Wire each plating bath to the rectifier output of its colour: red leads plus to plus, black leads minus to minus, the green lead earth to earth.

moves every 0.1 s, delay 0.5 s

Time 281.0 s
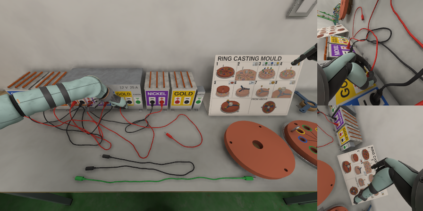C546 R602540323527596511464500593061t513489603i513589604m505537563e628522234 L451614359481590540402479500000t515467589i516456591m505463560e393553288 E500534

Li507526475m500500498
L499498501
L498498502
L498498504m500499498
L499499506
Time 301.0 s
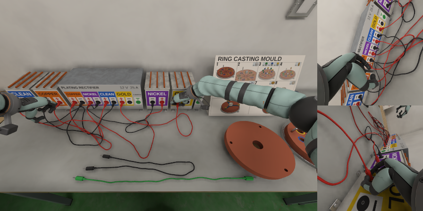C546 R525614366500591541400500500001t521530588i515551592m505538553e592553296 L397585324473596511463500407009t515476591i515445591m506463562e369525233 E500534

R500499489t499500501i500501500m500500502
R500498490t498500501e502494499
R501498493t497499501m500499505
Rt496499502m500499506
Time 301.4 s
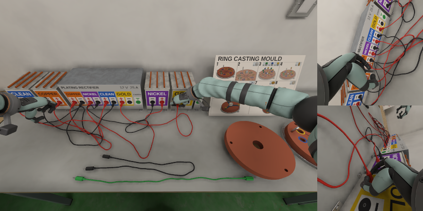C546 R524614363500591541400500500004t521528588i515552591m505538553e593552295 L397585323473596511463500407009t515476591i515445591m506463562e369524232 E500534

Rt496498502m500499506
Rm500500504
Rt498502501i500497500m500500503
Rt499505500i500495500
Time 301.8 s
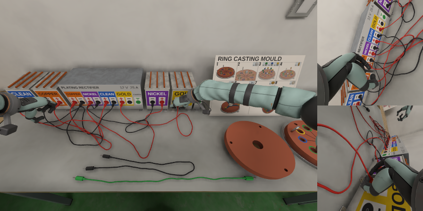C546 R524614359500591541400500500005t519528589i515553592m505537555e595549294 L397585323473596511463500407009t515476591i515445591m506463562e369525233 E500534

hold
Ri500495500
Rt500502500i501495500
Rt500502500i501495500
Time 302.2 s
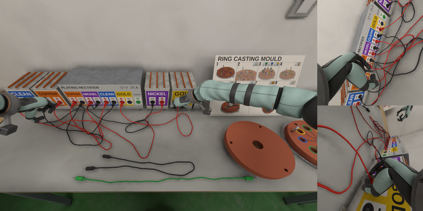C546 R524614359500591541400500500006t516526590i515553592m505536561e595549294 L397585323473596511463500407009t515476591i515445591m506463562e369524233 E500534

Rt500504498i501494497
Rt502517489i504483488m500500498
Rt504526479i506476477m500500497
Rt505527476i507475474
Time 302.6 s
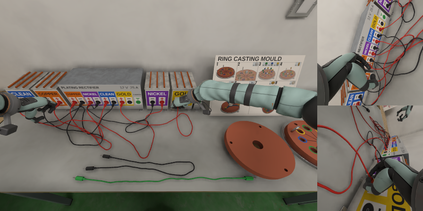C546 R524614359500591540400500500000t515531590i515548592m505536562e595549294 L397585323473596511463500407009t515476591i515445591m506463562e369524233 E500534

R500498499t505527477i507475475m500500497
Rt505526478i507475476m500500497
hold
Rm500500497
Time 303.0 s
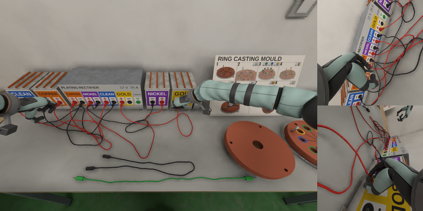C546 R524614359500591541400500500000t515532590i516545591m505536561e595549294 L397585323473596511463500407009t515476591i515445591m506463562e369524233 E500534

hold
hold
R501499500m500500498
R502499501
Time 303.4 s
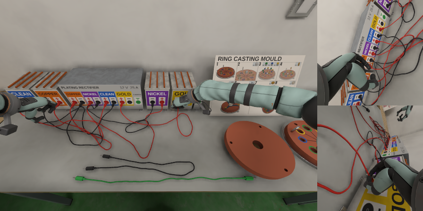C546 R524614359500591540400500500000t516534589i516545591m505536557e595549294 L397585323473596511463500407009t515476591i515445591m506463562e369524233 E500534

R502498502
R502498504
R502499506m500501499
R502499507
R502499508
R502499509
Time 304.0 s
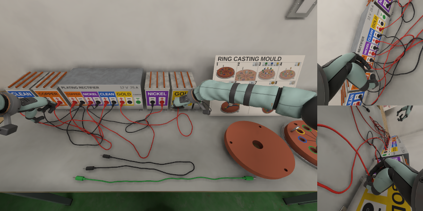C546 R524614360500591540400500500000t516534589i516545591m506536554e595549294 L397585324473596511463500407009t515476591i515445591m506463562e369525233 E500534

R502500510
hold
Rt503524480i506477478m500501500
R501496505t503525480
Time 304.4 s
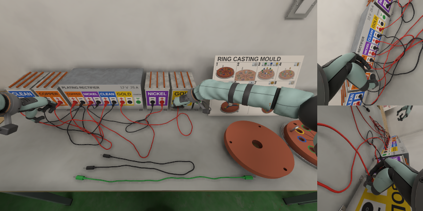C546 R524614361500591540400500500000t517534588i516545591m505537553e594551295 L397585324473596511463500407009t515476591i515445591m506463562e369525234 E500534

hold
Rt503524480
R501496502t501518487i504483486m500499502
R501496498t498503498i500498497m500498506
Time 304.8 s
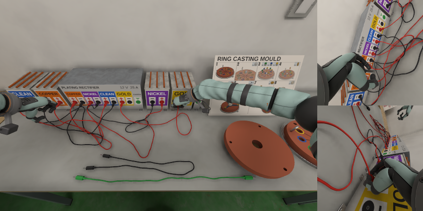C546 R524615362500591541400500500000t517535588i516542590m505537553e593552295 L397585324473596511463500407009t515476591i515445591m506463562e368525234 E500534

Rt497490502i498510501m500500506
Rt497488503i498512502m500500507
Rt497487503i498513502
Rt498491502m500499503
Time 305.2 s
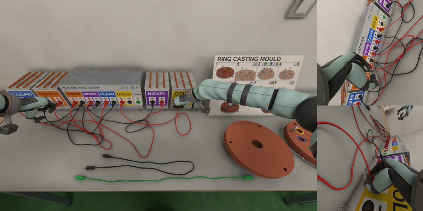C546 R525615362500591541400500500000t517536588i516542590m505538553e594552295 L397585324473596511463500407009t515476591i515445591m506463562e368525234 E500534

Rt500498500i500501500m500500501
Rt500502500
R501497498
R500489493
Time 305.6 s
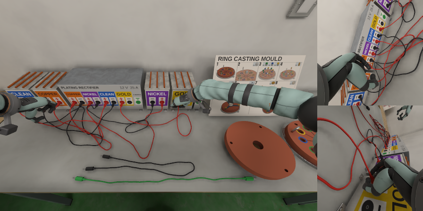C546 R525614361500591541400500500005t515527590i515552591m506537560e595551294 L397585323473596511463500407009t515476591i515445591m506463562e368524233 E500534

R501480487
R506473480500503500500
R514471476500506500500
R527474477499511500500e522467480
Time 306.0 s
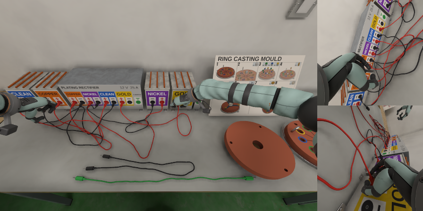C546 R525614361500591540400500500010t514524591i515555591m506537562e595550294 L397585323473596511463500407009t515476591i515445591m506463562e369524233 E500534

R538477480498517501500
R543479481497519501500
R545481482497519500500
R546483482498520500500
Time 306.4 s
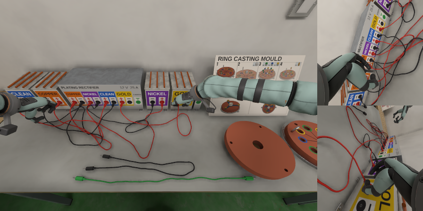C546 R527605355502591541400500503009t514524591i515555591m506537562e599544291 L397585323473596511463500407009t515476591i515445591m506463562e369524233 E500534

R546485482498521501500
R546486481498521501500
R546487481498520501500
R547489481497521501500
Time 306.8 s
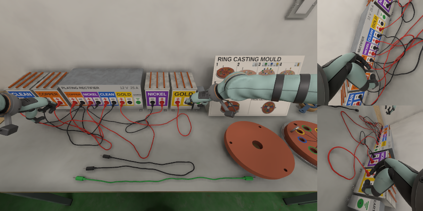C546 R543596346510592537404500528009t514524591i515555591m506537562e610530280 L397586324473596511463500407009t515476591i515445591m506463562e368525233 E500534

R547490482498521501500
R547492482498521501500
R547494481498521501500
R546495481498520501500
